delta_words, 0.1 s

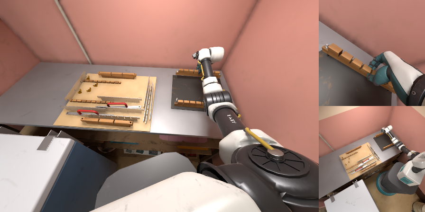R 292 527 690, -2 100 3, 8 -3 100, 13, tips 15 32 124, 23 60 125, 6 60 126, -10 43 56, -22 41 51. Base. Head -19 53. Camera 609, 1 81 58, 100 -1 0

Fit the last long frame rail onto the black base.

R right 1 down 9 near 2 tipaway 0 close 13t502518493i499490497m500492497r500500500l501499501 B500500500
